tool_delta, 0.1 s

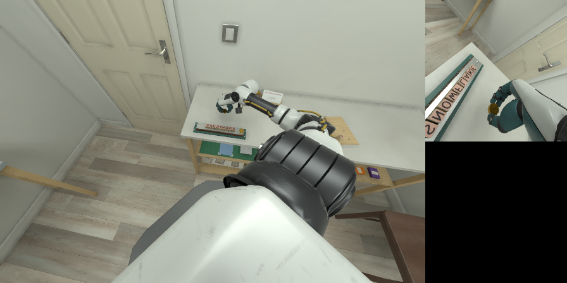R 71 620 591, 7 98 21, -96 1 28, 20, tips 15 27 124, 24 62 126, 6 63 125, -10 43 56, -22 42 51. Base. Head -43 58. Camera 708, 0 85 52, 100 0 0

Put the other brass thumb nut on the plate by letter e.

R530544495491506455485t501513497i499492497m500495498r500499500l501500500 B500500500
